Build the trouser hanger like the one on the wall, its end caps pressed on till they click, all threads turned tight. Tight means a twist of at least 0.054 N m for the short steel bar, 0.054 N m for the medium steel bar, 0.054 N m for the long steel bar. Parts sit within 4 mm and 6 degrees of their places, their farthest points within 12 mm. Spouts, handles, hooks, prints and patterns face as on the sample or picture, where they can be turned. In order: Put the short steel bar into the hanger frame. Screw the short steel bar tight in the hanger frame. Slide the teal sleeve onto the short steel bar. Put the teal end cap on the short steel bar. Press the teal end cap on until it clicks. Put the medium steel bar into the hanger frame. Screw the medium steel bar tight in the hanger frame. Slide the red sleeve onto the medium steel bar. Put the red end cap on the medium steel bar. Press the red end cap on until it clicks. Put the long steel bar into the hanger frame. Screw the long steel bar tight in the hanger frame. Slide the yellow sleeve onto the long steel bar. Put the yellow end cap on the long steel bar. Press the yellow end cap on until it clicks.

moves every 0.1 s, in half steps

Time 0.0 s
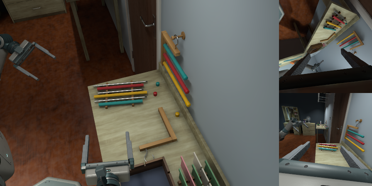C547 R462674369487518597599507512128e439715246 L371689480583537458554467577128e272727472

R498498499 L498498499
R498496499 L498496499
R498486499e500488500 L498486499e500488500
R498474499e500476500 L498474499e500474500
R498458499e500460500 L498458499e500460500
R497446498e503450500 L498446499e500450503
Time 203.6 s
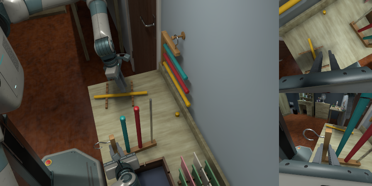C547 R459726389467545583593500537019e411685286 L468713462522598500492502400025e430616537

L450594584499484491500e429566560
L451592581499484491500e428562556
L453588577499484491500e428560551
L459576566498486493500
L466562556498490493500
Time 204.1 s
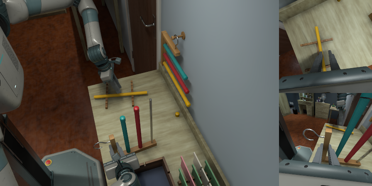C547 R459726389467545583593500537019e411685286 L459732478528596502503501400025e415629549

L476544540499492496500
L483528526
L490514511
hold
L497500501
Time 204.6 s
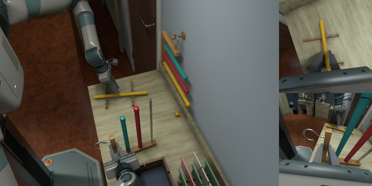C547 R459726389467545583593500537019e411685286 L455738484530595502507500400025e410633552

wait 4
L500500500
hold
hold
L498498499
hold
hold
L502508501
L506518500
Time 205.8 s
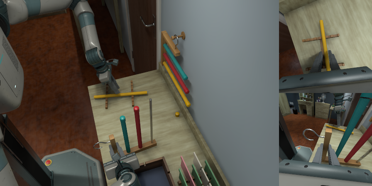C547 R459726389467545583593500537019e411685286 L456739484530595502507501400025e410633552

L510532501
L512540502
L512544502
L510542501
L511534499
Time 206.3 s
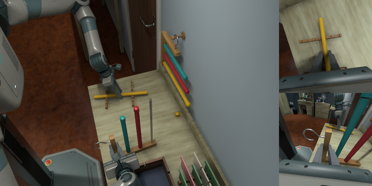C547 R459726389467545583593500537019e411685286 L459747484529596502507500400025e411638549

L506524500
hold
L500504500
hold
L498500499500500500475
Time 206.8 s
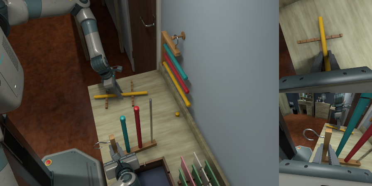C547 R459726389467545583593500537019e411685286 L459750484530595502507501400025e411640548

hold
hold
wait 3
L498492499
L500482500498498499500
L502464494497496501500
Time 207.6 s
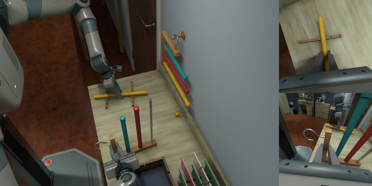C547 R459726389467545583593500537019e411685286 L459749484530595502507500400018e411640548

L504448489494494504500e511462506
L508430475489490509500
L515420463483484513500
L519412450476478519500
L524410441473474523500
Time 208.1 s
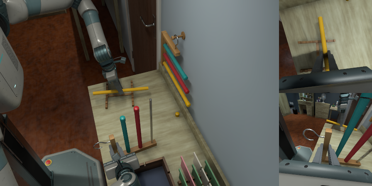C547 R459726389467545583593500537019e411685286 L462734477522597495518491402018e414631549

L526408437471474524500
L526408435469474523500
L527406433469472523500
L527406433469472523500
L527406433470472526500e523466487
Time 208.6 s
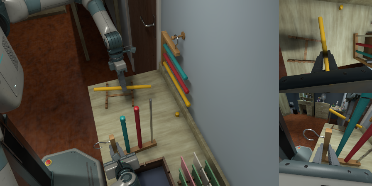C547 R459726389467545583593500537019e411685286 L468715463508597476540475412018e419622547

L527406433471472524500e525470483
L527406433469472523500e523476482
L529404434469472523500
L528404436469472523500
L528404436469472523500
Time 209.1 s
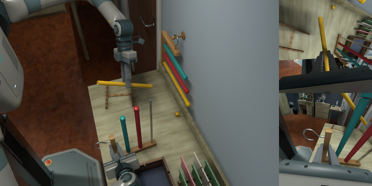C547 R459726389467545583593500537019e411685286 L475695450498590457562467429018e424617544

L529404434469472523500
L531404434469472523500
L531402434469472523500
L531402434469472523500
L531402434469472523500e520496479
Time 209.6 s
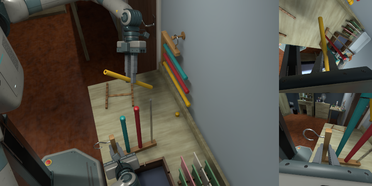C547 R459726389467545583593500537019e411685286 L482675436494578437580466451018e427616541

L530402436469472523500e520494479
L532400437469472523500
L532400437469472523500
L534400438469472523500
L534402438469472523500
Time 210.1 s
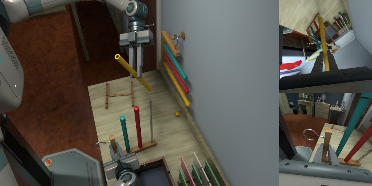C547 R459726389467545583593500537019e411685286 L489654422496561421593473475018e431614537

L534402438469472523500
L534400438469472523500e518494479
L536400438469472523500e518488479
L536400438469472523500e522486474
L534404442471472522500e518490477
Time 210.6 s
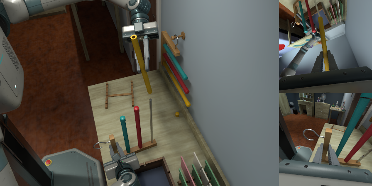C547 R459726389467545583593500537019e411685286 L497634409504542410599488499018e435612532

L531412447474474521500e515490480
L525432458477480518500e512496483
L517454470483484513500e512500483
L510480482489490509500e505510491
L503496491e501512496
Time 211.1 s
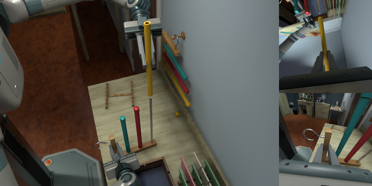C547 R459726389467545583593500537019e411685286 L502623401512531406599500513018e437610528

L499506497e501510498
hold
L497504501
hold
hold
hold
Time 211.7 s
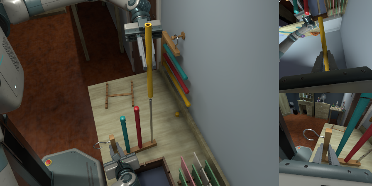C547 R459726389467545583593500537019e411685286 L502624401512531406599500513018e438611528

hold
hold
hold
L495498503
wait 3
L497504501
L497510501
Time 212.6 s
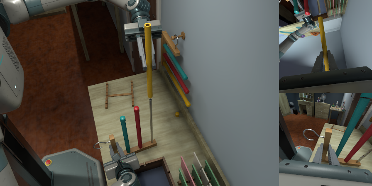C547 R459726389467545583593500537019e411685286 L502625401512531406599500513018e437612528

L498518499
L498520499
L496522499
L496520501
L496518501
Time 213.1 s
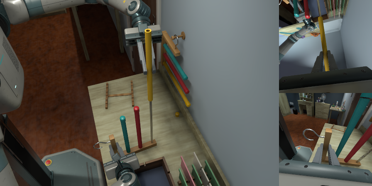C547 R459726389467545583593500537019e411685286 L502629401512531406599500513018e437615528

L497514501
L497512501
L497508501
hold
hold
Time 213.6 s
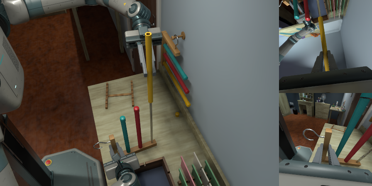C547 R459726389467545583593500537019e411685286 L502632401512531406599500513018e437616528

hold
L496506501
L497514501498500499500
L497536503
L497558503
L497586503
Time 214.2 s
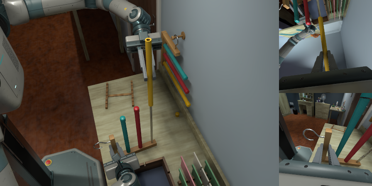C547 R459726389467544583593500537019e411685286 L502638401512530406599500513018e437621528

L496606501
L496618501
L496622501
L496624501e484582480
L496624501
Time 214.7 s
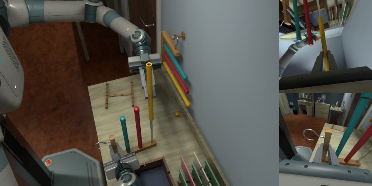C547 R459726389467544583593500537019e411685286 L502663401513530405599499513018e434638525

L496624501
L496624501
L496624501
L496624501
L496622501
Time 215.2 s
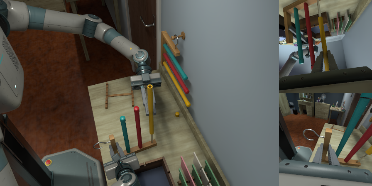C547 R459726389467544583593500537019e411685286 L502690401512530405599500513018e429655519

L496618501
L496602501
L496582499
L496554499
L496530499503502499516
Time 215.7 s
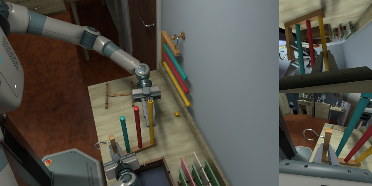C547 R459726389467545583593500537019e411685286 L502709401513530405599500513018e425667512

L496512499
hold
hold
hold
hold
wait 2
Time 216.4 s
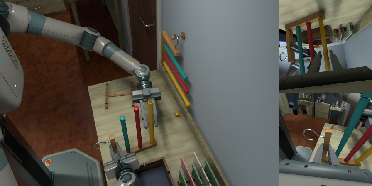C547 R459726389467545583593500537019e411685286 L502710401512531406599499513034e425668511

L499496502
hold
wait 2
L497492501504498501494
L497486501510496501500
L497474501522494503500e534430531
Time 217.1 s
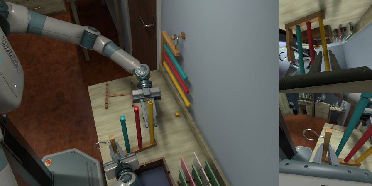C547 R459726389467545583593500537019e411685286 L502709401512532406599500513028e426666512

L497464501530494504500e553390537
L499454504538494507500e569352532
L498452506542492508500e576328518
L498448506545490509500e577310497
L496448505545490509500e575298471
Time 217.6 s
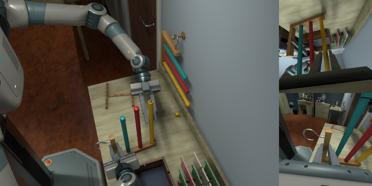C547 R459726389467545583593500537019e411685286 L502700401515556419598500519028e439637517

L497448508545490509500e566300449
L497448508545492511500
L497448508547490512500
L497448508547490512500
L497448508547490512500
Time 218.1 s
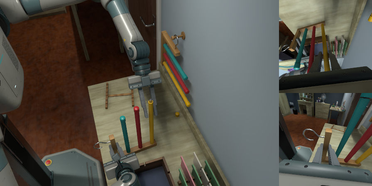C547 R459726389467545583593500537019e411685286 L502690402515580442597500525028e450597504

L497446508544490513500
L497446508544490513500
L497446508544490515500
L496446507545490515500
L496446505544490515500
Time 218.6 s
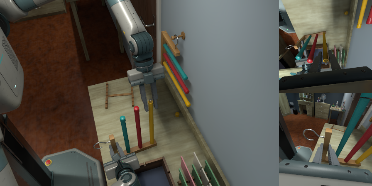C547 R459726389467545583593500537019e411685286 L502679403509596472595500532028e451577485

L494448504544492515500
L494450504540492514500
L494458504532494513500
L496470505523494508500
L497482503
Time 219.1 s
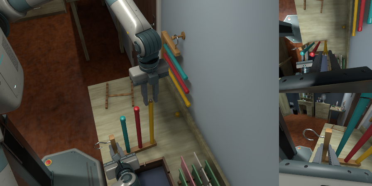C547 R459726389467544583593500537019e411685286 L501670403501600498593500538028e451570467

hold
hold
hold
L497498501500500500472
hold
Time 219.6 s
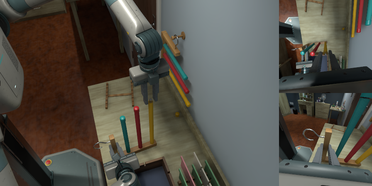C547 R459726389467545583593500537019e411685286 L501669404500600500592500538016e451570465

hold
hold
L497500503500504500500
L497500501500526500500
L497500501500552500500
L497500501500586500500
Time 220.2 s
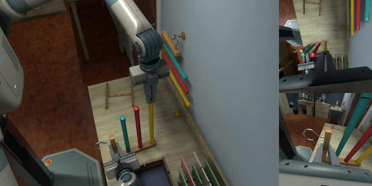C547 R459726389467545583593500537019e411685286 L502669404500600500596500527009e451571465

L497500503500608500500
L497500503500624500500
L497500503499628502500
L497500501500630500500
L497500501500630500500
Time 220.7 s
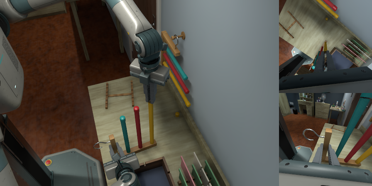C547 R459726389467545583593500537019e411685286 L502669404500600500584500446009e453577470

L497498501500630500500e506526506
L497498503502628501500
L497498501502614501500
L497498501500594500500
L497498503500566500500
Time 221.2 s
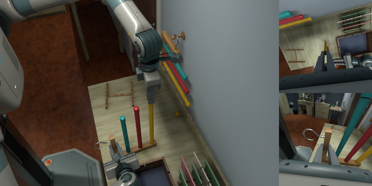C547 R459726389467545583593500537019e411685286 L502669404500600500514500401009e454582472

L497498503500540500500
hold
L497498501500508500500
hold
hold
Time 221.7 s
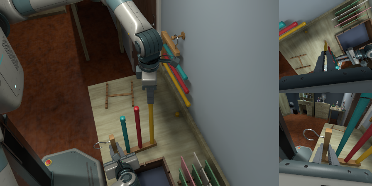C547 R459726389467545583593500537019e411685286 L502669404500600500496500400009e454583473

hold
L497500501500500500527
hold
hold
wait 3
L495490503
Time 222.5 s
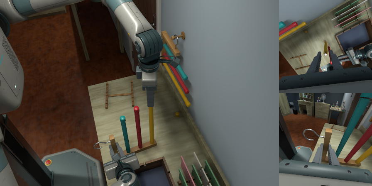C547 R459726389467545583593500537019e411685286 L502670404500600500496500400036e454583472

L495480503
L499464504501498498500
L502450507
L511442518499496496500
L518446534501494492500
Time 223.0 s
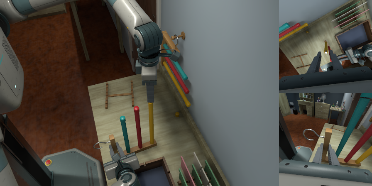C547 R459726389467545583593500537019e411685286 L502664404501600500497500400036e453579473

L528470549502492488500
L535500558503492486500
L540540562501492484500
L542572563502490482500e502528537
L539600560503490480500e504538531
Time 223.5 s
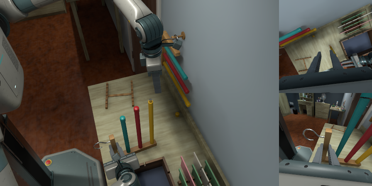C547 R459726389467545583593500537019e411685286 L510664416511599502503501400036e452579481

L536614556503490480500
L533622553503490480500
L531624551502490482500
L531624551502488482500
L531624551503488480500
